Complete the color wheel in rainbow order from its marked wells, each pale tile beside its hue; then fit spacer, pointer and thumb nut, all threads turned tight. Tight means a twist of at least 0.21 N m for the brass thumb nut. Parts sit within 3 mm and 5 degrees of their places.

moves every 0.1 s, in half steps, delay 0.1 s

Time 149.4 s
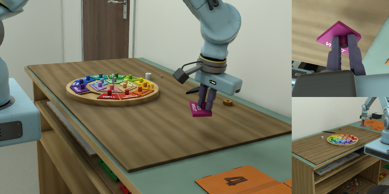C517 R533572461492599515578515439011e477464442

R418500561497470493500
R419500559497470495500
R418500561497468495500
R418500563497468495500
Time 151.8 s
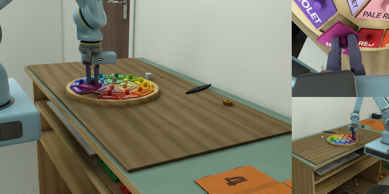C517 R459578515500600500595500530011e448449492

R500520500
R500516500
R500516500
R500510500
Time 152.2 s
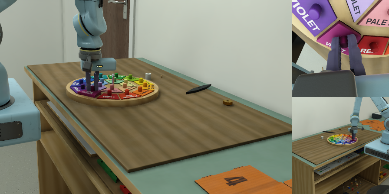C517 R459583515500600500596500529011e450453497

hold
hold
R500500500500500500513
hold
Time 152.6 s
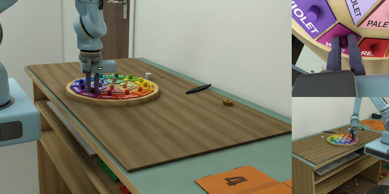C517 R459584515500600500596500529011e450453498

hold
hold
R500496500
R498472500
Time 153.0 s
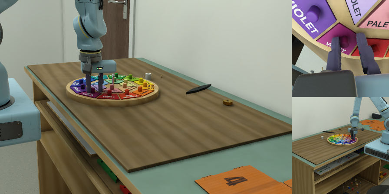C517 R459584515500600500596500529024e450453497

R498448502500500500509
R512444519500502500500
R529454544500506500500
R544472568500508500500
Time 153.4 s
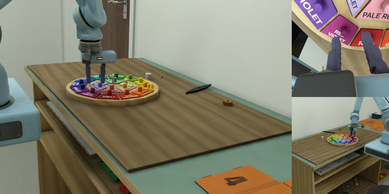C517 R460575516500600500596500529033e447448490

R551488580500508500500
R556498587500510500500
R556500587500510500500
R556500587500510500500
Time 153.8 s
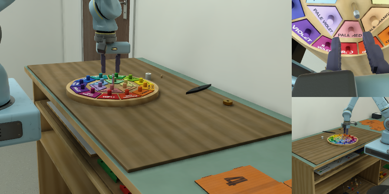C517 R471571535500600500598500521033e453453495

R558500587500510500500
R556500587500510500500
R556500587500510498500
R556502587500510498500
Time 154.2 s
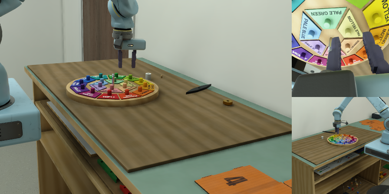C517 R483571554499600499599501514033e458463504

R556500587502510500500
R556504587502510500500
R553510582500510498500
R542526567500508498500
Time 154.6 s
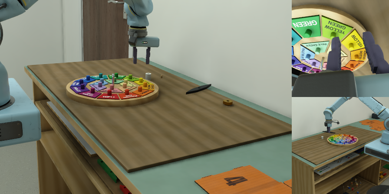C517 R495572573499600500600501506033e462477515

R530540548
R517540522500502500500
R506532510
R502518502
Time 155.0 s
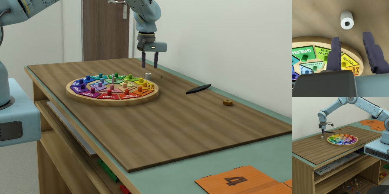C517 R500580581499600499600501503033e465488521

hold
hold
hold
R499514506
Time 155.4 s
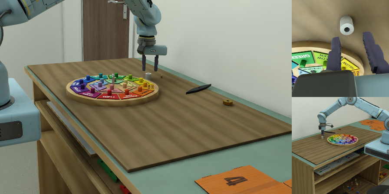C517 R501581582499600500600501503033e465489521

R497526514
R499530512
R501524504500500500496
R502518500
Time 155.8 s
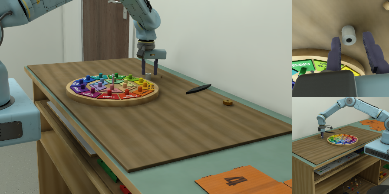C517 R500586583499600500600501503033e465492523

R502512500
hold
hold
R500500500500500500470
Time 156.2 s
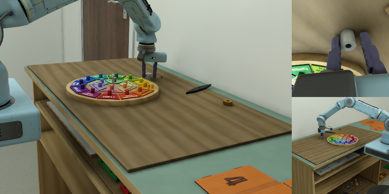C517 R501588584499600500600501503029e466494523

hold
hold
hold
R500496500
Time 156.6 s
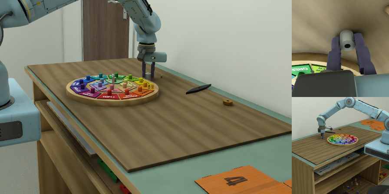C517 R501588584499600500600501503020e466494523

R500478500
R500456498
R497436495
R492420488
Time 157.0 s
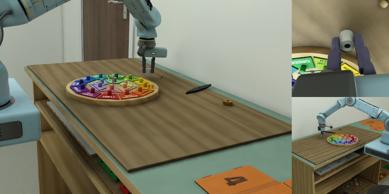C517 R500580583499600500600501503020e464489521

R479416468
R465426447
R453454428e479412440
R444482415500500500500
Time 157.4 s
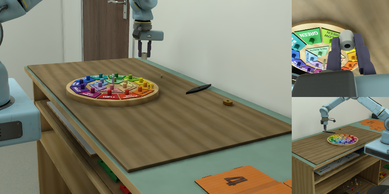C517 R495566575500600500600500503020e461476515

R441496408
R439500408
R441502410
R441502410
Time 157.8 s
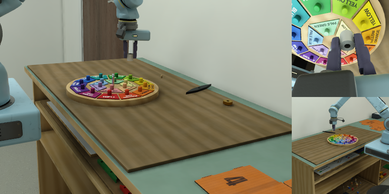C517 R481565553500600500600500503020e454457500

R447506420
R458514435
R474522461
R488526481
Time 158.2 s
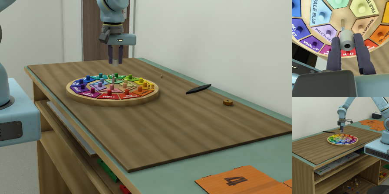C517 R472567540500600500600500503020e450451495

R497518495
R500506500
hold
hold
R500504502
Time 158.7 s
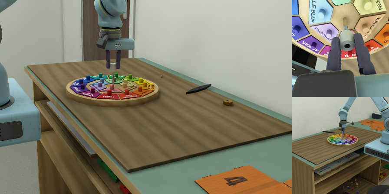C517 R471570538500600500600500503020e450452495

R500510502
R500512500
R500510500
R500512500
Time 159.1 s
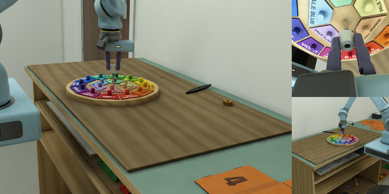C517 R471571538500600500600500503020e451453496

R500516500
R500518500
R500518500
R500512500
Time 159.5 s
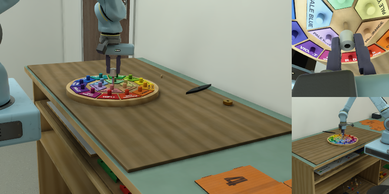C517 R471575538500600500600500503020e452455499

hold
R500500500
hold
R500504500
R500518500
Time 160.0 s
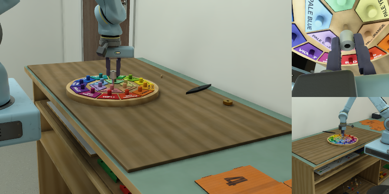C517 R472576538500600500600500503020e453455499

R500534500
R500536500
R500526500
R500512500
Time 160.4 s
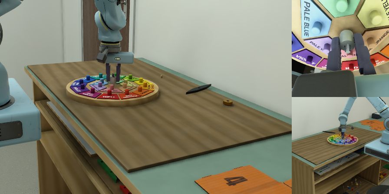C517 R472582538500600500600500503020e455460503

hold
hold
R500500500500500500514
hold
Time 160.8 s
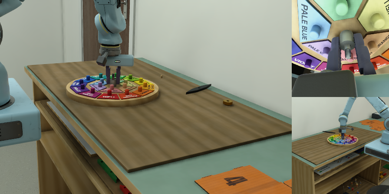C517 R472583538500600500600500503021e455460503

hold
hold
R498492502
R496476501
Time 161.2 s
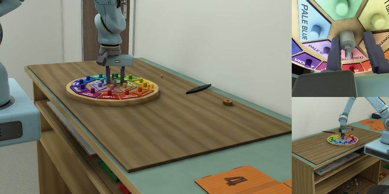C517 R471583538500600500600500503034e455460503

R496454499
R498436498
R514436503500504500500
R541444509500512500500
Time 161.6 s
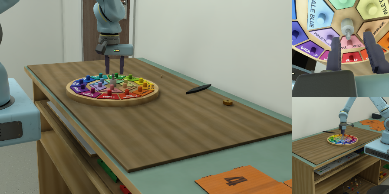C517 R472571539500600500600500502034e451453496

R570464516500520500500
R594482520502526500500
R605494524502530498500
R610498523500530498500
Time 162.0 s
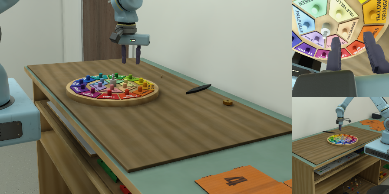C517 R490565543500600501599500484034e457456495

R607500525500530498500
R610502523500530498500
R610502523500530498500
R605500524502530498500
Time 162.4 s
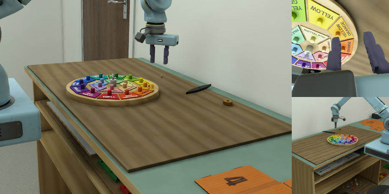C517 R514565548501600501593499462034e467467499

R605500524502530498500
R601500523502530498500
R596510522500528498500
R588534520500524498500
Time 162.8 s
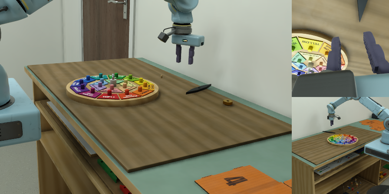C517 R535566553502600501582499443034e476484504

R572558519502520498500
R545570510502512498500
R521568505500506498500
R507550504
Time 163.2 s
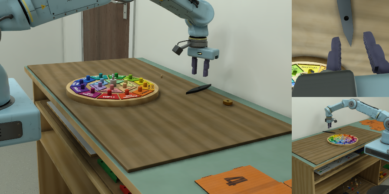C517 R546578556502600502576499435034e482501508

R502532502
R500514500
hold
hold
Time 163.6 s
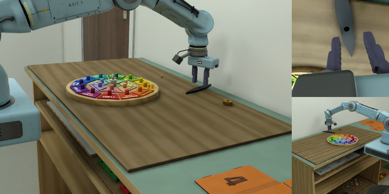C517 R546584556503600501576499435034e483507509

R503512507
R504524511500500500497
R503528507
R502518500500500500496
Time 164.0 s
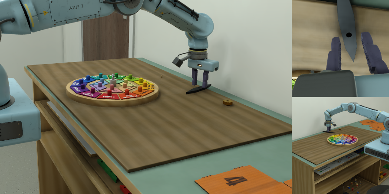C517 R547588558503600501576499435031e483510510

R503512497
R502508498500500500473
hold
hold
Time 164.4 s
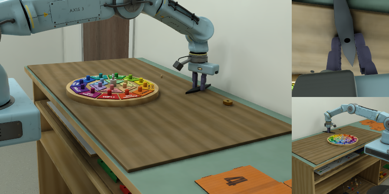C517 R547590557503600501576499435022e484512510

hold
R500498500
R500480500
R500456500
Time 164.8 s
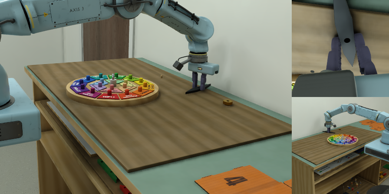C517 R547589557503600501576499435021e484512510

R497432497500498500500
R486422497500494500500
R465420490500482500500
R442428485500472500500
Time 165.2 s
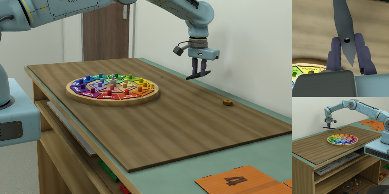C517 R545575557503600502578499437021e482503508

R422452480500464500500
R411480477500460502500
R405498476500456502500
R397500474500452502500
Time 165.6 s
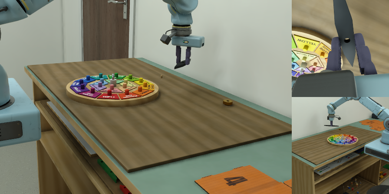C517 R525567551502600503594499466021e472475501

R394500471498452502500
R394500471498450500500
R393500473500450500500
R391500473500450502500
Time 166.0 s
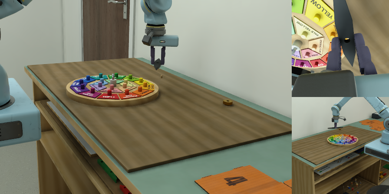C517 R505567546502600503600498498021e466465496

R395502474500452502500
R393502473500450500500
R403504476500454500500
R417510479500462502500
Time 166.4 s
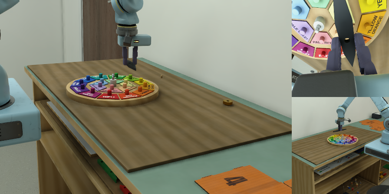C517 R480567539500600504593498538021e456453491

R442520485500474502500
R469526493502486500500
R490522498
hold
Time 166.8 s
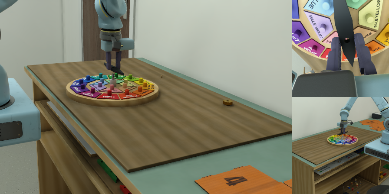C517 R472571537499600504587499550021e455453492

hold
hold
R500502500
R500506498498500498500
R500508498
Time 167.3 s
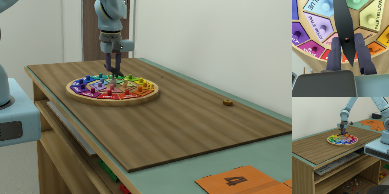C517 R472572537500600504587498549021e454453492

R500508500
R500512500
R500516500
R500518500
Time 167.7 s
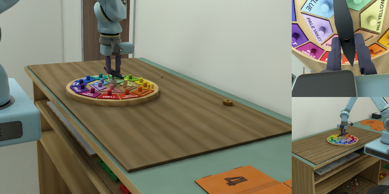C517 R472575537500600503587498549021e455454494

R500520500
hold
R500504500
hold
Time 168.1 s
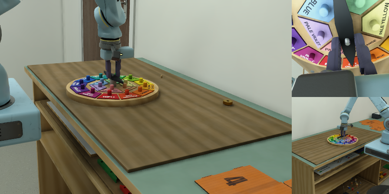C517 R472577537500600503587498549021e456456496

hold
R500504500
R500508500
R500508500
hold
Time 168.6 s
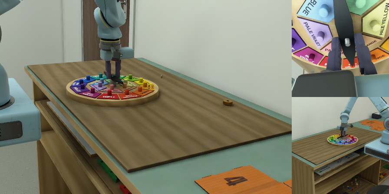C517 R472579537500600503587498549021e456457496

R500500500
hold
R500500500500500500513
hold
hold
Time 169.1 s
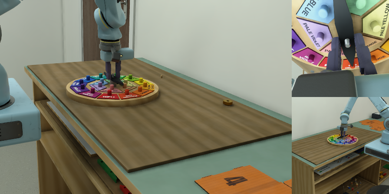C517 R472579537500600504587498549024e456457496

hold
R500496500
R498472500
R500446498500500500507
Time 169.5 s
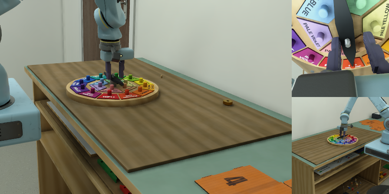C517 R472578537500600503587498549034e456456496

R523440491500502500500
R551454485
R576474481500504502500
R592488476498506502500
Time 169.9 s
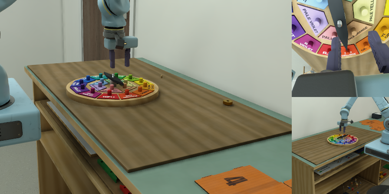C517 R479567535500600504587498548041e457452486

R602498474498506500500
R600500474500506500500
R601500472500506500500
R600500474498506500500
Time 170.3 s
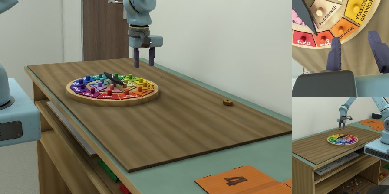C517 R501566529500600503590499544041e467458481

R600500476498506500500
R600500474498506500500
R603502472498506500500
R600500474500506500500
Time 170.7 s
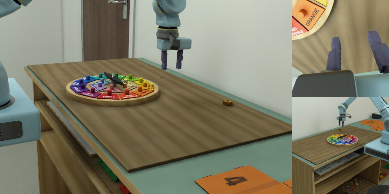C517 R520566525500600502591500541041e474464479

R600500474500506500500
R598500473498506500500
R598500475498506500500
R598506475500506500500
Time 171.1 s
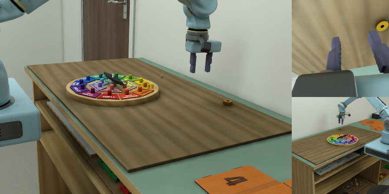C517 R544566519499600501593500536041e486479477

R589528477500506500500
R576552483498506500500
R550566489
R524568493
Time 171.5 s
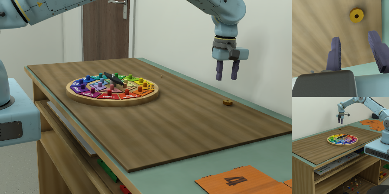C517 R561572515499600500595501532041e493494478

R509554498
R502538500
R500518502
hold
